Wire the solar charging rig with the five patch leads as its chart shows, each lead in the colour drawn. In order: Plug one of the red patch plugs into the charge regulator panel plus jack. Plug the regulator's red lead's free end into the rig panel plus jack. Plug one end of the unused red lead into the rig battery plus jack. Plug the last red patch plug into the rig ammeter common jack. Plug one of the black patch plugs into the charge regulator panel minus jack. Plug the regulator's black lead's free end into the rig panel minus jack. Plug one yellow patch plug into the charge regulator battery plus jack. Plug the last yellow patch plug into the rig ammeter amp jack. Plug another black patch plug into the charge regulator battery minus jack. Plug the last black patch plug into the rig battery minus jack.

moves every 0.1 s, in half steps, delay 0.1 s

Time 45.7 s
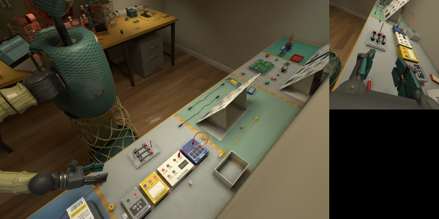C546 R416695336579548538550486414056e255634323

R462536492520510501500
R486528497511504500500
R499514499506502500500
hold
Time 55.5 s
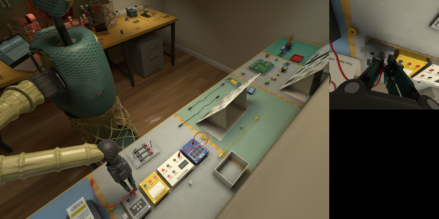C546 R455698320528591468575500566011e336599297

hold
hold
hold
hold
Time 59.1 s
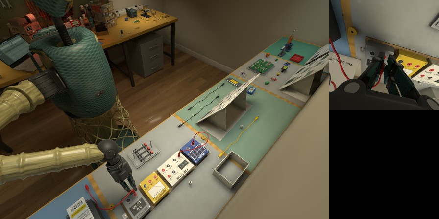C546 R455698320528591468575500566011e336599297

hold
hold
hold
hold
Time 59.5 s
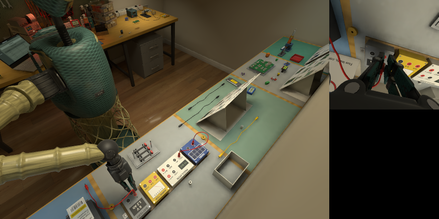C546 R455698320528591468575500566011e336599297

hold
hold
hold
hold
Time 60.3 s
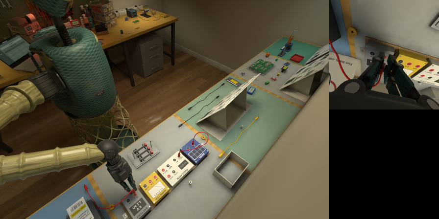C546 R455698320528591468575500566011e336599297

hold
hold
hold
hold
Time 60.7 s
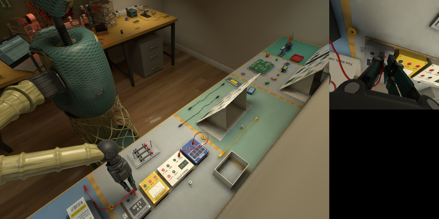C546 R455698320528591468575500566011e336599297

hold
hold
hold
hold
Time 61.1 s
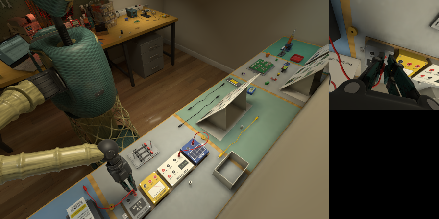C546 R455698320528591468575500566011e336599297

hold
hold
hold
hold
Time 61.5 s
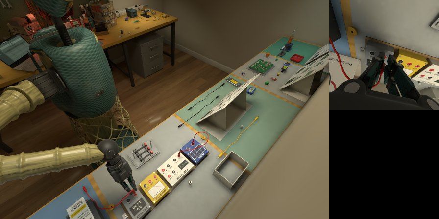C546 R455698320528591468575500566011e336599297

hold
hold
hold
hold
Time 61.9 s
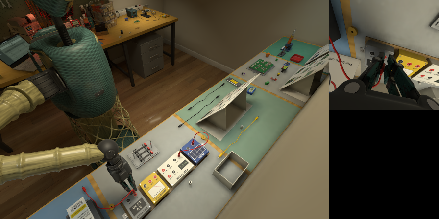C546 R455698320528591468575500566011e336599297

hold
hold
hold
hold
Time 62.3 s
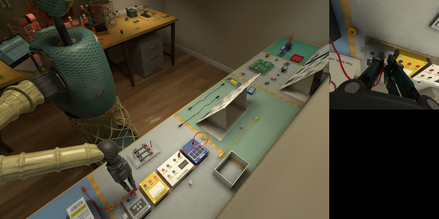C546 R455698320528591468575500566011e336599297

hold
hold
hold
hold
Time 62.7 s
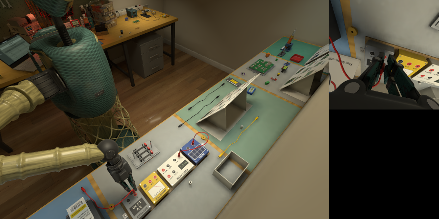C546 R455698320528591468575500566011e336599297

hold
hold
hold
hold
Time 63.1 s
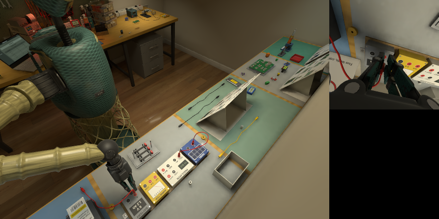C546 R455698320528591468575500566011e336599297

hold
hold
hold
hold
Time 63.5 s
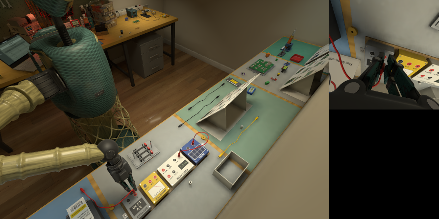C546 R455698320528591468575500566011e336599297

hold
hold
hold
hold
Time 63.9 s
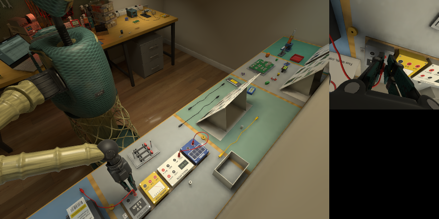C546 R455698320528591468575500566011e336599297

hold
hold
hold
hold
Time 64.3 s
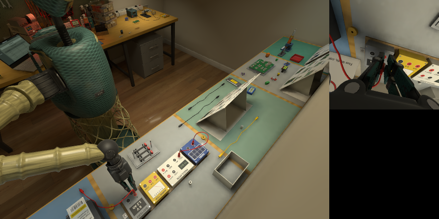C546 R455698320528591468575500566011e336599297

R501504501
R501510501499500501500
R500514500e506512497
R500516500
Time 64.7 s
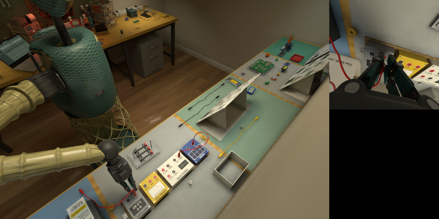C546 R455699320528591468575500566011e337600297

R500514500
R501510501
R501506501
hold
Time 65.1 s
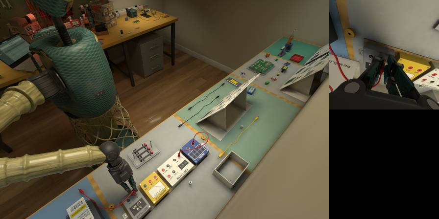C546 R455702320527591468575501566011e337602297

R501500501501498501500
hold
hold
R501508501
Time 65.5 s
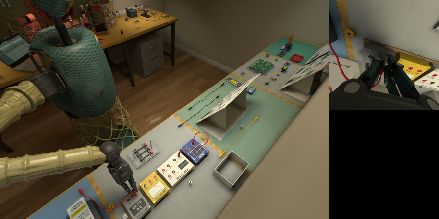C546 R455702320527591468575501566011e338601297

R501516501
R501524501
R501528501
R501526501
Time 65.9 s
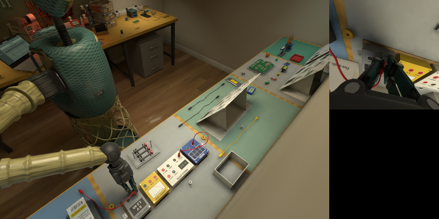C546 R455704320527591467575501566011e339602296

hold
R500518500
R500512500
R500504500
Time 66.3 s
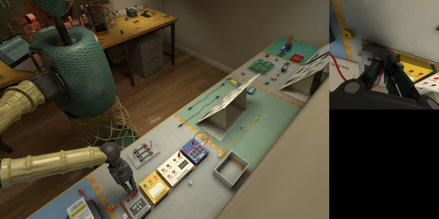C546 R455705320528590466575501566011e338603296

R501498501
R501496501
hold
hold
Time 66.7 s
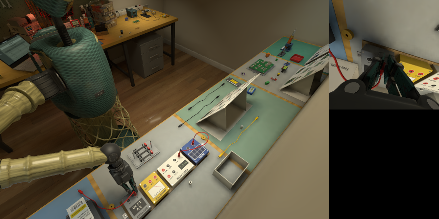C546 R455705320527591468575501566011e339602297

R501498501500500500513
hold
hold
R500498500
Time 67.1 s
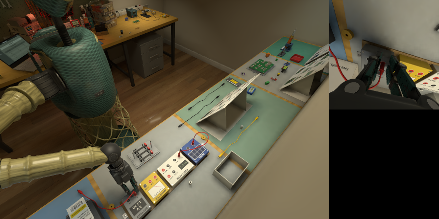C546 R455705320527591468575501566024e339602297

R496490504
R487474515501500501500e483494502
R470458526501498507500e470484503
R445448535502494514503
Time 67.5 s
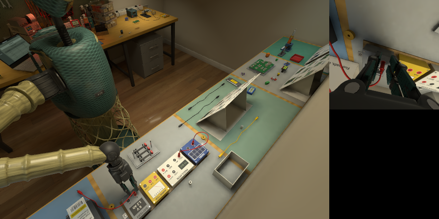C546 R454702321526591469575501566024e337601297

R426452532502492523519
R409468523502490528500
R401476511505492531514
R400474501509496533500e436488511
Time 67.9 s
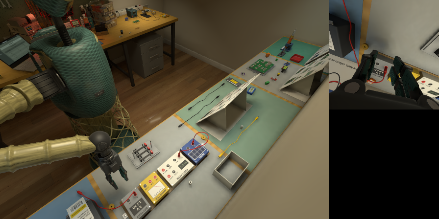C546 R438693327515594471570511571043e327594299

R401472494512498530500
R401472492515500527500
R400478490519500523500
R398492489524500519500
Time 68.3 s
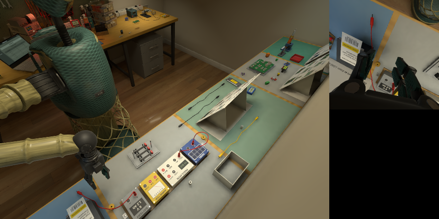C546 R417687326496598478565519573056e311594302

R400510490529498514500
R404530492532498508500
R419544496530496505500
R438554498525496504500
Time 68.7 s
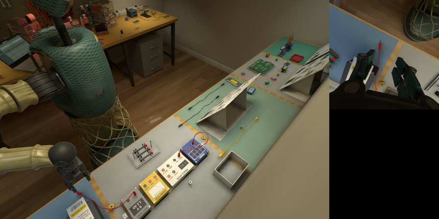C546 R395688324486599498562510577056e288604306

R463550499518498505500
R483538500511498503500
R494522500
hold
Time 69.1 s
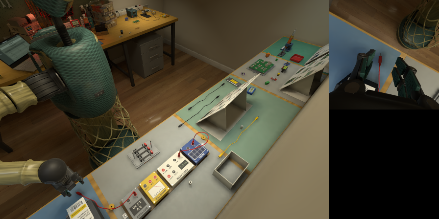C546 R386699323484598512560500580056e279612309

hold
hold
R501500501
hold
hold
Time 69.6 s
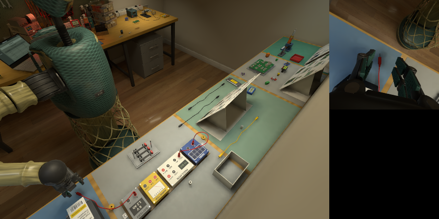C546 R386700323484598512560500580056e279613309

hold
hold
hold
hold
hold
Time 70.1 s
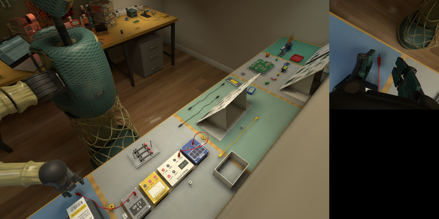C546 R386700323484598512560500580056e279613309

hold
hold
hold
hold
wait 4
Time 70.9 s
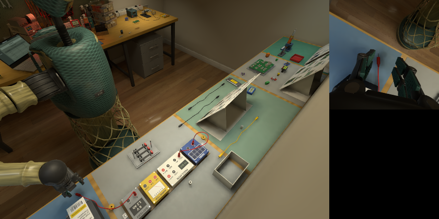C546 R386700323484598512560500580056e279613309

hold
hold
hold
hold
hold
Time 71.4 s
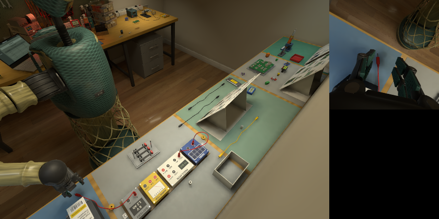C546 R386700323484598512560500580056e279613309

hold
hold
hold
hold
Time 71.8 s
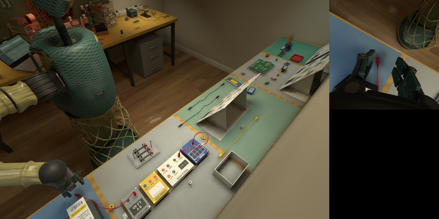C546 R386700323484598512560500580056e279613309

hold
hold
hold
hold
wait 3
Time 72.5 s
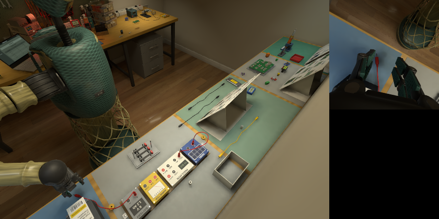C546 R386700323484598512560500580056e279613309

hold
hold
hold
hold
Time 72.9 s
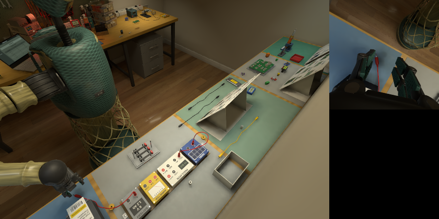C546 R386700323484598512560500580056e279613309

hold
hold
hold
R500500500501500501497
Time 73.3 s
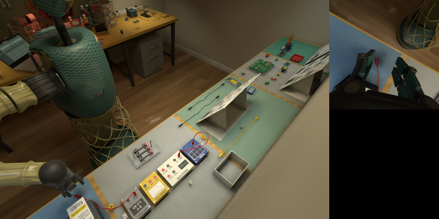C546 R386700323484598512560500580056e279613309

R499500499500496500500
R496502498500490500495e493510501
R490504495500482500500
R486508491500474500493
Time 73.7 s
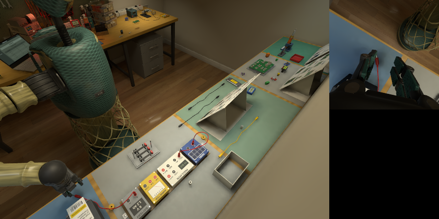C546 R385700322483598512556500583048e279614309

R483510488500470500500
R482510490500470500495
R485510490500470500500
R486514491499472501500
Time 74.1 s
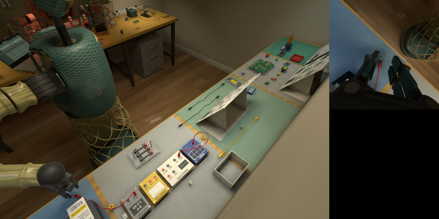C546 R381703320481598508536499593035e276616310

R490520493499482501500
R494526497500490500500
R497530500
R500532500
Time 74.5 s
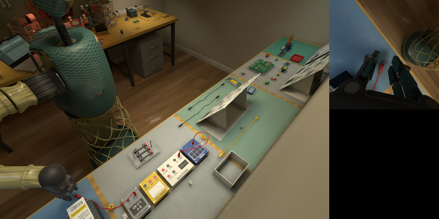C546 R379708318480598505524500597035e276617310

R500530500
R501528501
R501520501
R501512501
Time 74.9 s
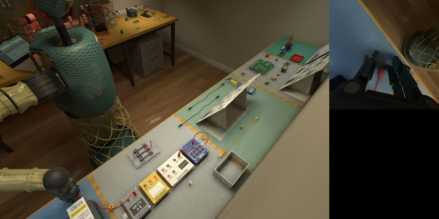C546 R380714318480598505524500597035e278617309

R501506501
hold
hold
R500504500500500500490
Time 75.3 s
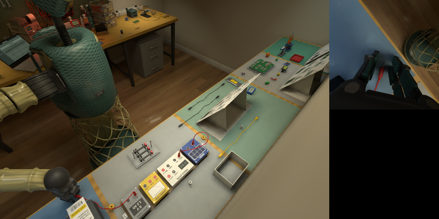C546 R379715318480598505525500597036e278617309

R500504500500500500490
R500504500501500501490
R500504500501500501490
R501504501500500500478
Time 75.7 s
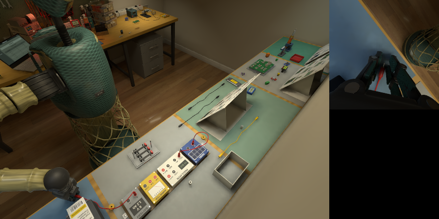C546 R380715318480598505525500597019e278618309

hold
hold
hold
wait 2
R500488503501498501500
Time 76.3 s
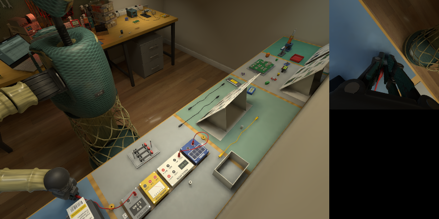C546 R380715318480598505525500597011e278618309

R501472504501496501500
R511466512
R523472522500498500500
R537484536500498500500
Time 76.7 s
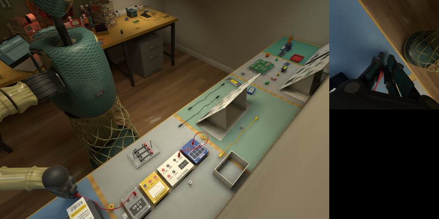C546 R380711319480598505523500597011e278616309

R547496547500498500500
R550506550500496500500e572476471
R545514545e570486475
R530526532501498499500
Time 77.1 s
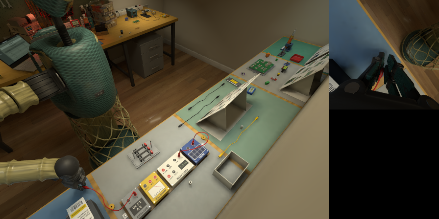C546 R389709328479598504521501598011e291610304

R518532519501496499500
R508522506
R501508501500500500513
hold
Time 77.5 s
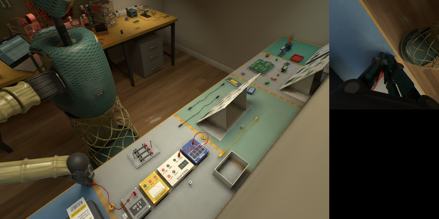C546 R394715333479598504518500598011e300610301

hold
hold
R501500501500500500506
hold
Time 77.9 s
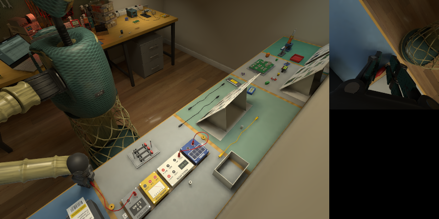C546 R394715333479598504519500598024e300610301

R500496500500500500506
R500482500
R500464500500500500510
R501446501
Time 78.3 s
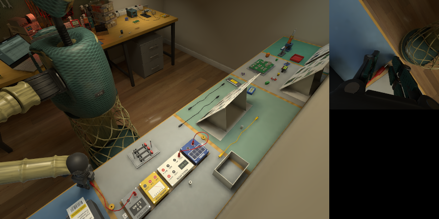C546 R394713333479598504519500598036e299609301

R503438500500500500503
R501450501
R500470503
R500486500
